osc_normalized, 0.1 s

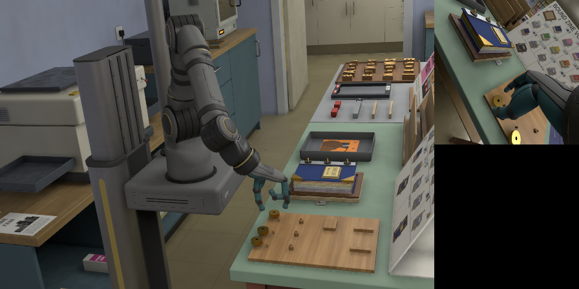R 357 -228 39, 0 0 -100, 94 34 0, 25, tips 13 13 104, 13 65 106, 5 37 62. Base. Camera 635 -1274 588, -34 88 -34, 94 32 -10

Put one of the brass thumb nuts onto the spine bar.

[0.001, 0.004, -0.026, 0.000, 0.000, 0.000, 0.52, 0.000, 0.010, 0.000, 0.000, -0.027, 0.000, 0.000, 0.000, 0.000, 0.000, 0.000, 0.000]
